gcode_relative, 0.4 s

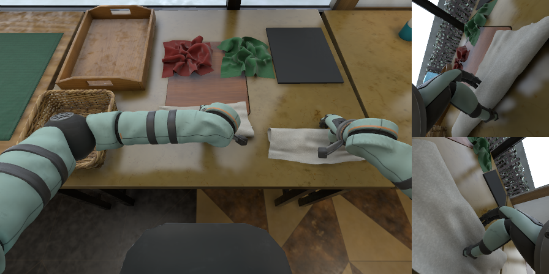R 440 -359 13, 0 -26 -97, 100 0 0, 63, tips 13 2 105, 17 79 105, 4 76 106. L 470 9 16, 0 26 -97, -100 0 0, 65, tips 13 -1 105, 18 -79 106, 3 -77 105. Base. Head 0 52. Camera 163 -1 542, 46 0 -89, 0 -100 0

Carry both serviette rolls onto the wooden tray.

T1 G91 G1 X0.2 Y0.4 Z-0.9 A0.0 B0.0 C0.0 S51.3
T1 M100 (thumb) 0.0 2.6 0.0
T1 M100 (index) -0.3 -4.0 -0.4
T1 M100 (middle) 0.1 -5.8 0.0
T2 G91 G1 X0.0 Y0.0 Z0.0 A0.0 B0.0 C0.0 S53.0
T2 M100 (thumb) 0.0 -4.7 0.0
T2 M100 (index) 0.0 2.7 0.0
T2 M100 (middle) -0.1 5.9 0.0
